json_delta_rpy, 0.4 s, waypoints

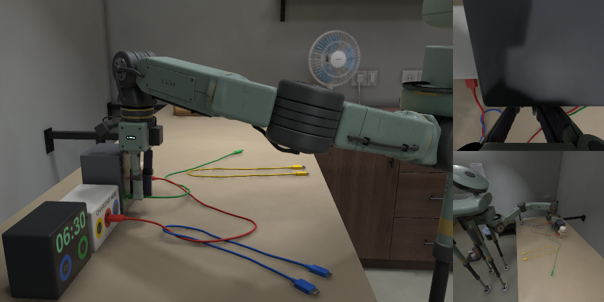R 803 26 50, 3 1 -100, -2 -100 -1, 10. Base. Camera 561 814 354, 8 -96 -26, -100 -8 0

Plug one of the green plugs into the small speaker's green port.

{"arm": {"position": {"x": 9.7, "y": -0.2, "z": -0.1}, "rotation": {"roll": -0.1, "pitch": -1.3, "yaw": 0.1}, "grip": 0.00}}
